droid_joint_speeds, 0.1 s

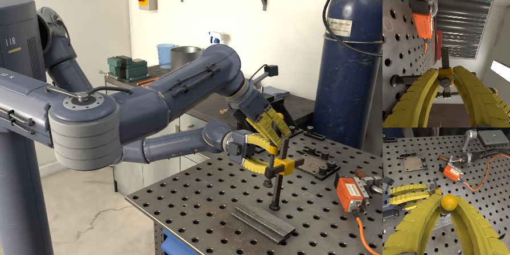R joints 83 31 -82 94 -147 76 19, 770 -89 234, 63 24 -74, 44 -89 8, 18. L joints 28 -10 -1 79 -128 47 21, 788 -17 129, 75 -66 4, 9 16 98, 30. Camera 653 -954 618, -10 91 -39, 99 11 0

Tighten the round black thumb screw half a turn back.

[0.00, 0.00, 0.00, 0.00, 0.00, 0.00, 0.00, 1.00, 0.00, 0.00, 0.00, -0.01, 0.02, 0.00, -0.02, 1.00]
